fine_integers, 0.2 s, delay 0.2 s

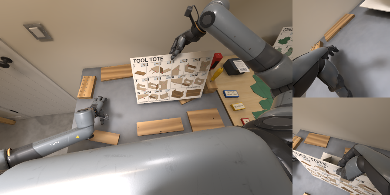R 524 -208 303, -41 51 -75, 86 -4 -50, 0, tips 17 38 123, 24 52 125, 6 53 124, -13 54 120. L 408 223 16, -2 2 -100, -100 4 2, 96, tips 17 35 109, 32 -129 107, 6 -130 108, -20 -129 105. Base. Head -9 62. Camera 114 -10 697, 46 -7 -89, -16 -99 0
52443,-20803,30261,-18676,-15470,-108,0,1734,3833,12296,2387,5153,12463,560,5255,12418,-1320,5379,11980,40804,22306,1567,21788,-22629,-449,9600,1701,3471,10860,3170,-12885,10702,560,-12987,10800,-2032,-12907,10536,0,0,0,-1592,10893

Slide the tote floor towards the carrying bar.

52409,-20807,30340,-18672,-15453,-77,0,2364,6747,10888,2193,3324,11578,560,4148,11812,-1336,5224,11923,40769,22323,1571,21789,-22630,-444,9600,1708,3744,10576,3203,-12962,10624,560,-13091,10706,-2087,-13089,10376,-4,0,6,-1592,10892
